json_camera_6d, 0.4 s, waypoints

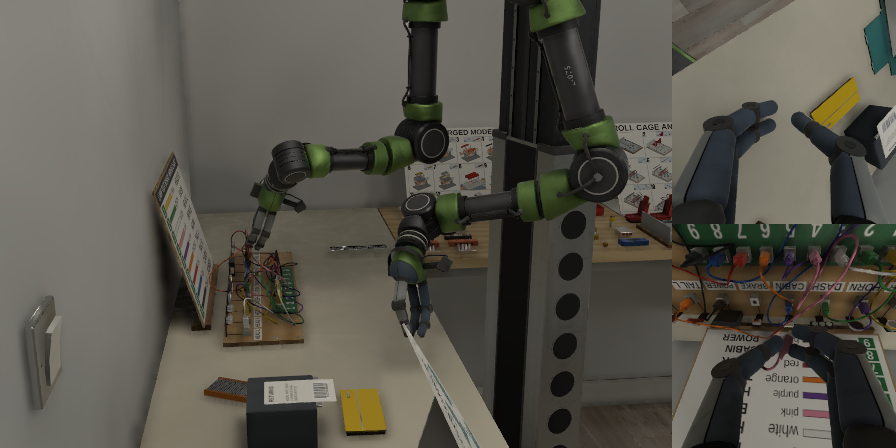R -192 36 1934, -37 88 29, 16 37 -91, 5, tips 0 -9 145, 12 17 147, -12 11 145. L 140 194 1537, 3 98 -20, -54 -16 -83, 15, tips 0 17 145, 12 -15 146, -12 -16 147. Base. Camera 709, -1 -96 -28
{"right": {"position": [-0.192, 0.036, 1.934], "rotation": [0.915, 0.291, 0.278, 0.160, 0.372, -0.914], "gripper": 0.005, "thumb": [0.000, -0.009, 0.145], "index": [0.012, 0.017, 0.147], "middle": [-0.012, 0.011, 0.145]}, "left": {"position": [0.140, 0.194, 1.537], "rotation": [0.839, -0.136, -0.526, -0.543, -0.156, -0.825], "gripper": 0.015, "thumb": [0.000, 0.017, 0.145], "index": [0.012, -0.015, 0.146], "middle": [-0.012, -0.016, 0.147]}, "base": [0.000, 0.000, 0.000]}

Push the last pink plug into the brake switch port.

{"right": {"position": [-0.207, 0.036, 2.000], "rotation": [0.795, 0.322, 0.514, 0.251, 0.596, -0.762], "gripper": 0.000, "thumb": [0.000, 0.002, 0.140], "index": [0.012, 0.017, 0.147], "middle": [-0.012, -0.009, 0.135]}, "left": {"position": [0.140, 0.194, 1.537], "rotation": [0.839, -0.136, -0.526, -0.543, -0.156, -0.825], "gripper": 0.015, "thumb": [0.000, 0.017, 0.145], "index": [0.012, -0.015, 0.147], "middle": [-0.012, -0.015, 0.146]}, "base": [0.000, 0.000, 0.001]}
